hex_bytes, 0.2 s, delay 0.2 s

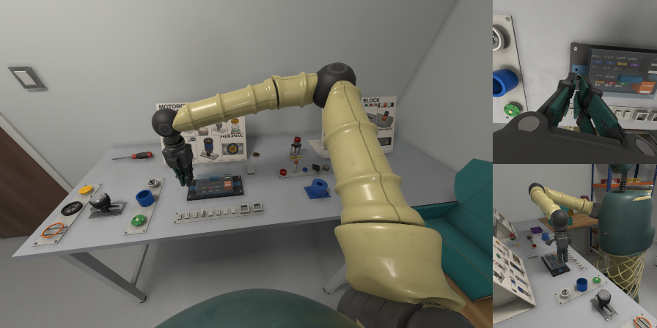R -231 445 458, 1 100 0, 100 -1 -8, 8. Base. Head -20 39. Camera 533, 0 63 78, 100 0 0

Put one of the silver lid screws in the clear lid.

801808891800800800FFF800800800800800
